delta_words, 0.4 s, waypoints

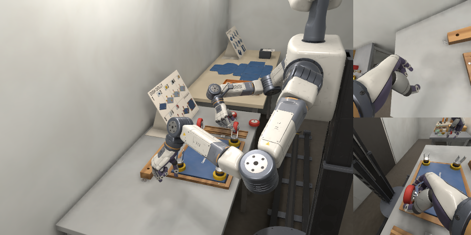R 267 736 1369, 61 76 -22, -33 -1 -94, 37, tips 16 11 125, 15 81 126, 6 45 63, -10 42 56, -22 42 51. L -62 701 928, 24 97 3, 96 -25 11, 30, tips 15 -16 124, 15 -78 125, 6 -44 74, -10 -40 66, -21 -39 59. Base. Camera 847, -2 44 90, 100 4 0

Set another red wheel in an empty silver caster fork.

R down 4 tipaway 0 close 15t500510499i500490499m500500500r500500500l501499501 L right 0 close 1t500500500i500500500m500500500r500500500l500500500 B500500500
